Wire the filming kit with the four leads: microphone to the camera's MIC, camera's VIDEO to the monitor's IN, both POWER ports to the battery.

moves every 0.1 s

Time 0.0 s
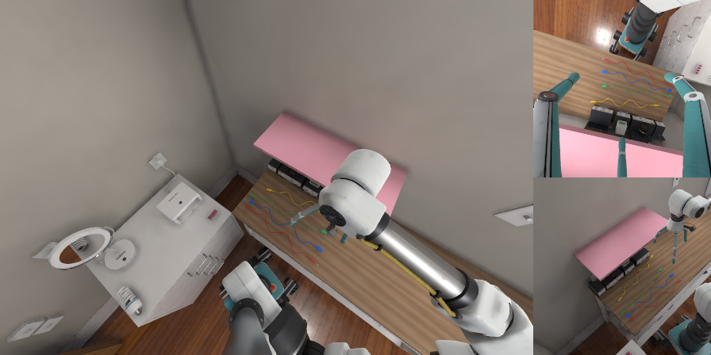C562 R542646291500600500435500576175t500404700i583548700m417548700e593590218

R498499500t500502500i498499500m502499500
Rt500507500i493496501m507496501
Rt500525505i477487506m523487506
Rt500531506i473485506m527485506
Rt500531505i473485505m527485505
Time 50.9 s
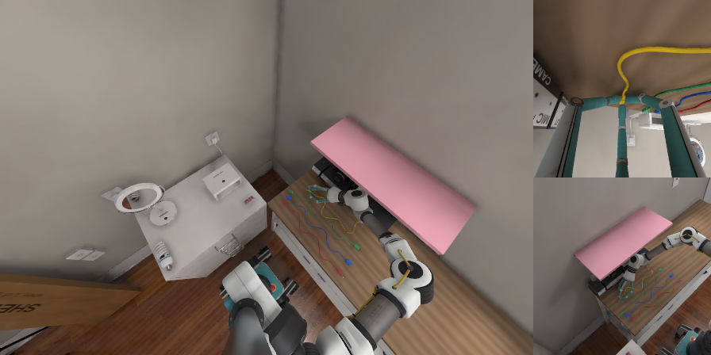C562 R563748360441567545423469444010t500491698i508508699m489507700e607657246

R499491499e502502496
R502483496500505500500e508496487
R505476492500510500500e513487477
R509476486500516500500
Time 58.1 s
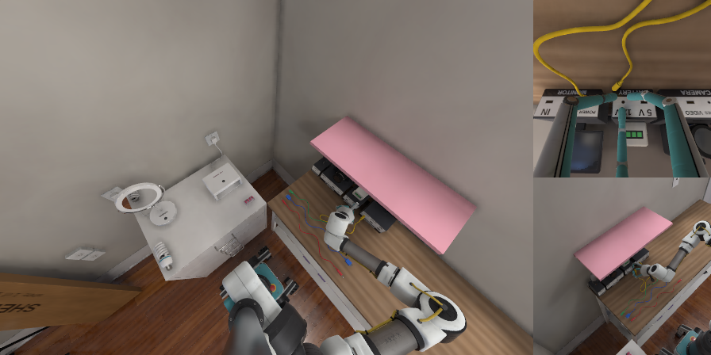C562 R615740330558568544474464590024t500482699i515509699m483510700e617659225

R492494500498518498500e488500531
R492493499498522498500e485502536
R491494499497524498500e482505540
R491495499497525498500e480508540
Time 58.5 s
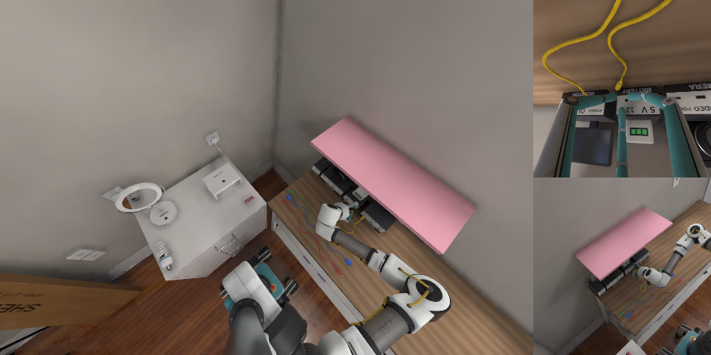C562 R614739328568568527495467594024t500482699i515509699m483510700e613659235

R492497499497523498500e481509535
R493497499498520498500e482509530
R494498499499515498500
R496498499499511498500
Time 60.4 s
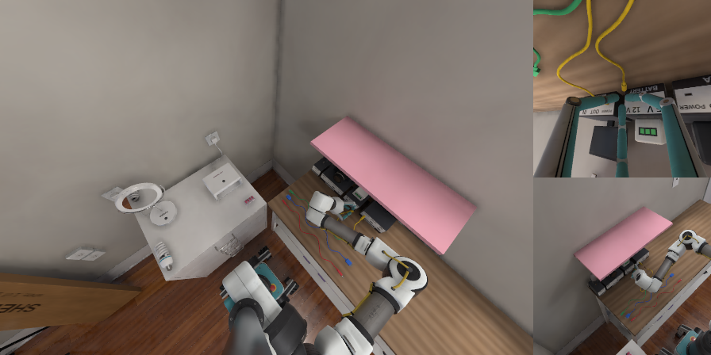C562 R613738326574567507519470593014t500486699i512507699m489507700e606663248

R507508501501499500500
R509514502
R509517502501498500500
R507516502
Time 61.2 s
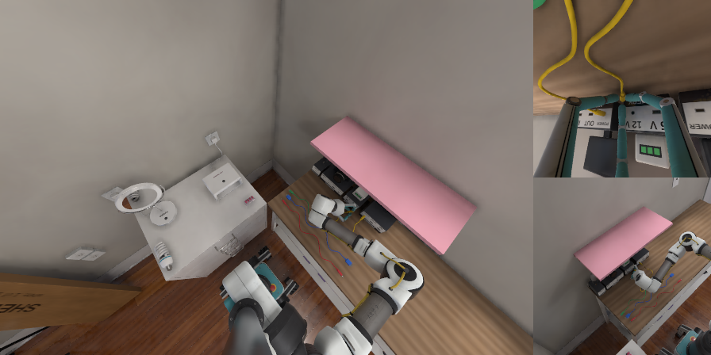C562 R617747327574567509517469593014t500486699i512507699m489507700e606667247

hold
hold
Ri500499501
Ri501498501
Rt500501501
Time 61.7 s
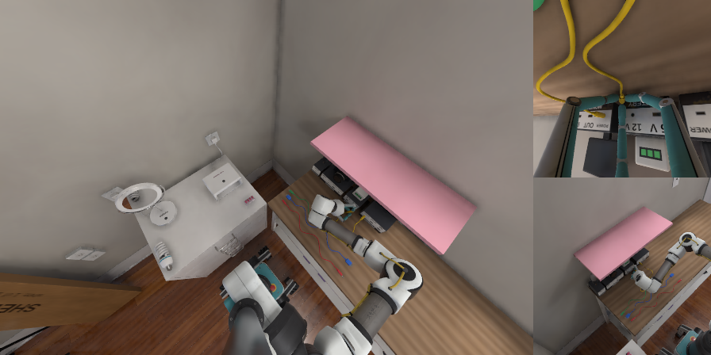C562 R617748328574567509517469593014t500486699i511507700m489507700e606668247

R499500500i502497501
R499501500t500502501i503497501
Ri504497500
Rt500502500
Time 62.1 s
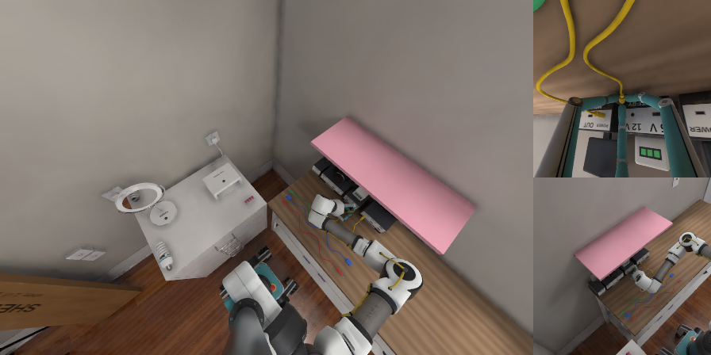C562 R617747328574567509517468593013t500487700i511507700m489507700e606668247

Rt500501499i505496499
Rt500500498i506496499
Rt500499498
Ri506496501
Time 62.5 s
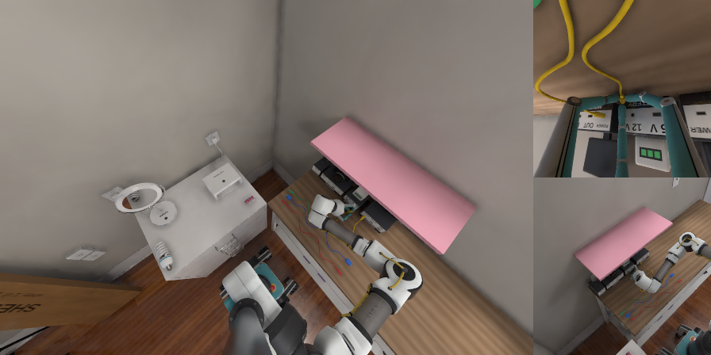C562 R617748328574567509517468593014t500487699i511507698m489507700e606668247

Rt500499500i506496503
Rt500510499i491491498
Rt500514496i487489493
Rt500512496i488489493
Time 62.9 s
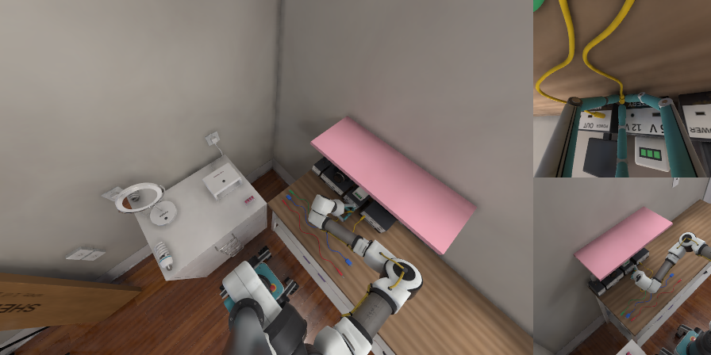C562 R617748328574567509517468593011t500489699i509506699m489507700e606668247

Ri491488494
Rt500508497i492487495
hold
Ri492487495
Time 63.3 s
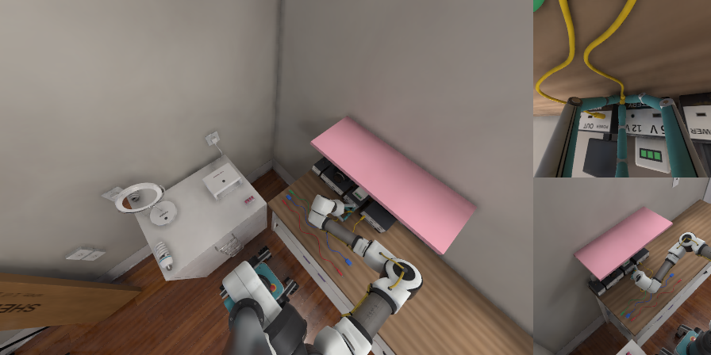C562 R617748327574567509517469593011t500490698i509507698m489507700e606668247

Rt500509497i493487495
hold
hold
R499496500e500496501
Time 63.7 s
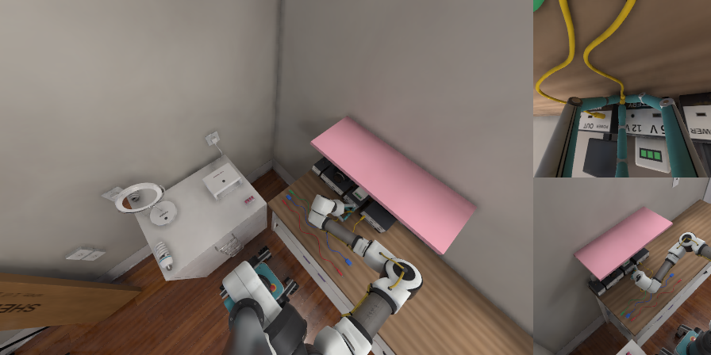C562 R617748328574567509517469593011t500490698i509507698m489507700e606668247

R498493500500499500500
R495491496500494500500
R491489492500489500500
R489489487500483500500
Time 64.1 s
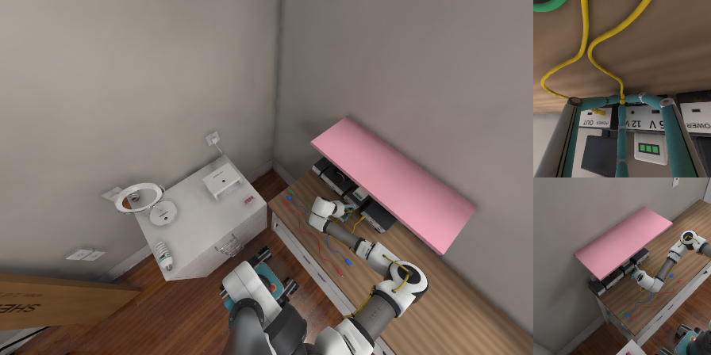C562 R615745326573567514511469594011t500490698i510507698m489507700e608666245

R489489486499479499500
R491490487499477500500e519483466
R494490490500476500500e518482464
R498492493500478500500
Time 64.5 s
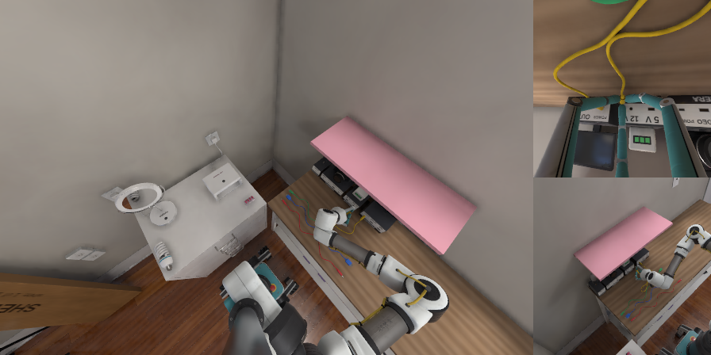C562 R613743324567567532486469594011t500490698i510507698m489507700e613661235

R501494496500481500500
R503497499500485500500
R503498500500489500500
R502498501
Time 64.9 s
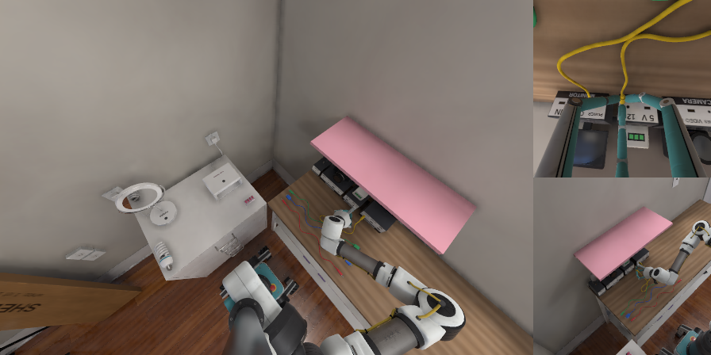C562 R613742324562567542472469591011t500490698i510507698m489507700e617658226

hold
hold
hold
R499497505499499500500
R498496509498498501500
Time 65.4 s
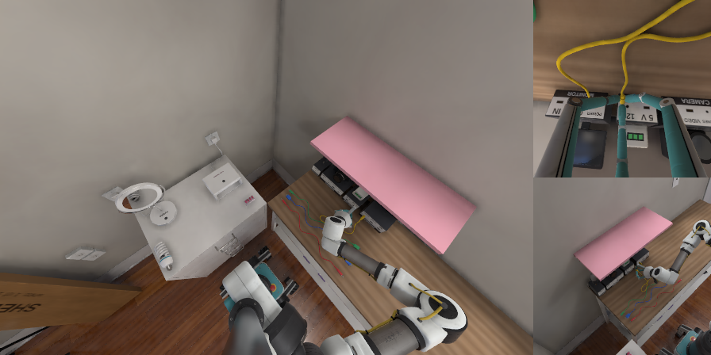C562 R613742325560567543470469590011t500490698i510507698m489507700e617657225

R499495512
R500496511499498501500
R501497507
hold
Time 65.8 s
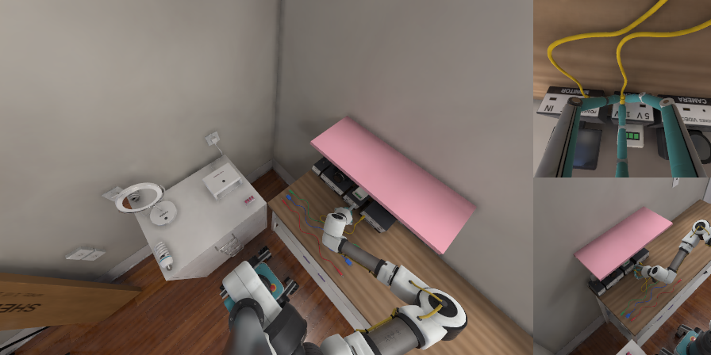C562 R613741328559568543468470590011t500490698i510507698m489507700e617656226

hold
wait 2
R499499501
R500499502
R502499503
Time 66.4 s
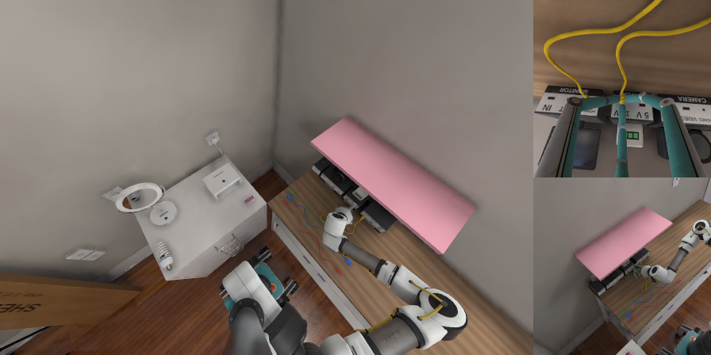C562 R614741329559568544468470590011t500490698i510507698m489507700e617656227

R503498504
hold
hold
hold
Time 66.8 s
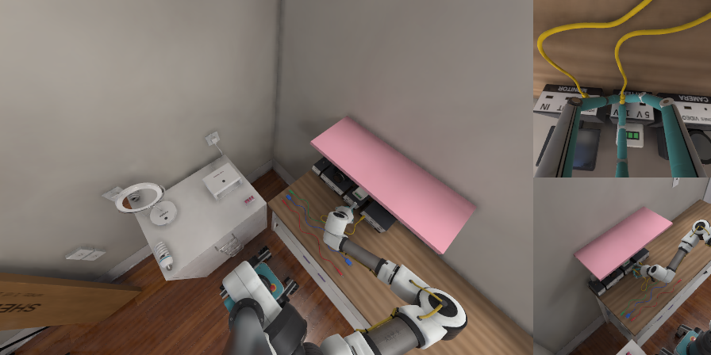C562 R615741330559568544468470590011t500490698i510507698m489507700e617656227

hold
R501499501501502501500e500499500
R502499502503504502500e501500499
R503499503504505503500
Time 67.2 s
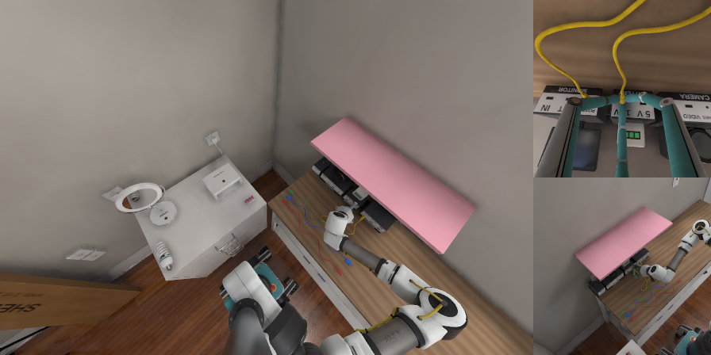C562 R615740330559568543471468590011t500490698i510506698m489507700e617656227

R504499503505505503500
R503498503504504503500
hold
R502499502
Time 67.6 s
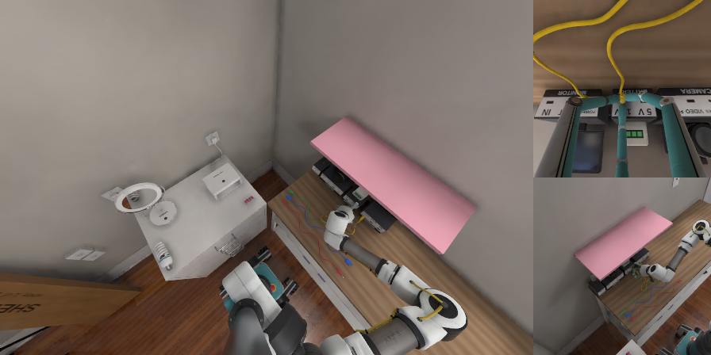C562 R616740330558569544475464590012t500490698i512505698m489507700e617656226

hold
hold
hold
Rt500491500i507504500m496502500
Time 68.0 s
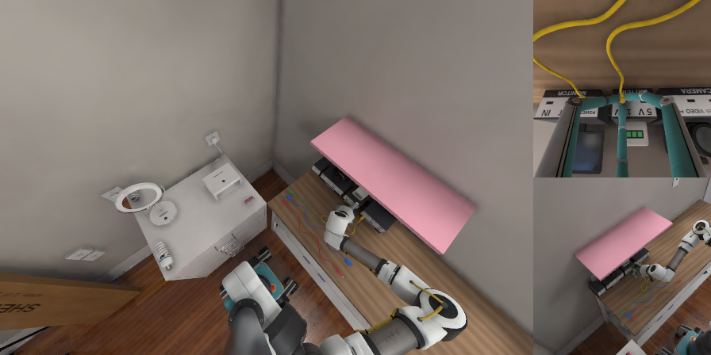C562 R616740330558569544476464590012t500490698i513504698m489507700e617656226

Rt500492500i508505500
Rt500492499i507506499
Rt500498501i502503501
Rt500501501i497500501
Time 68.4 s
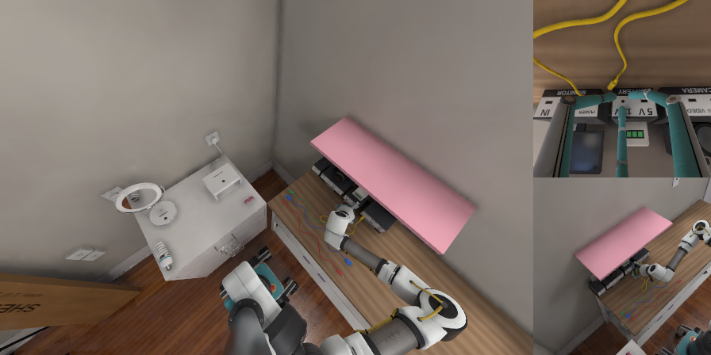C562 R616740330558569544476463590026t500481698i520510698m485509699e617657226

Rt500503501i496498501
hold
hold
hold
R497497499499505500500
